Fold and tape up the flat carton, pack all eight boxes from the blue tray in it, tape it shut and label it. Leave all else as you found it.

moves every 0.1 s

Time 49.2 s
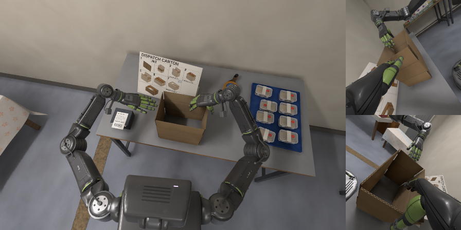C565 R536729361500600500402500521096t515488623i521606624m504607625r487607622l472603603e594714300 L450737366515599500401515500027t555396574i526360601m505347602r482355597l461380589e384711305

hold
hold
R501499500 L501499499
R501499500
hold
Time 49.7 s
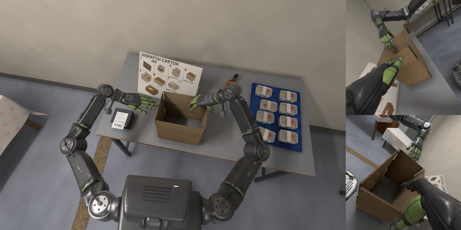C565 R537729361500600500402500521096t515488623i521606624m504607625r487607622l472603603e594714300 L450737366515599500401515500027t555396574i526360601m505347602r482355597l461380589e384711305

hold
hold
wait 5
R489499500 L508499499500500501500
R478498501500501500500 L517499499500501502500
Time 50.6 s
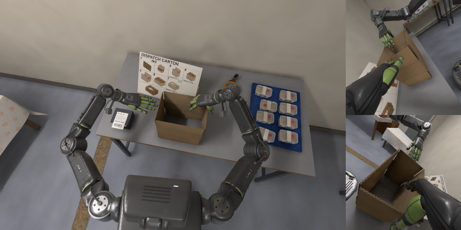C565 R535729361500600500402500521096t515488623i521606624m504607625r487607622l472603603e593714301 L451737366514599500401514500027t555396574i526360601m505347602r482355597l461380589e385711306

R473499502 L523499497500501504500
R473502504e486497511 L525500495500500507500
R474506504t501502501 L525502494501500509500m499500500
R475508504 L523506494501501511500
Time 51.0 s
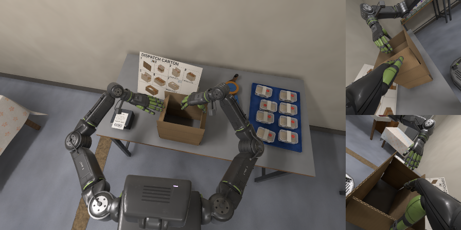C565 R524730363501600500402501522096t515483621i521606624m504607625r487607622l472603603e587713305 L461737364506600500400506500027t555396574i526360601m505347602r482355597l461380589e390709310

R480509503t501506502 L518512495500501513500
R484509502t501510504 L514518496500500513500
R488510501t501511504 L506522497500500510500
R489511501t501512504 L499522499
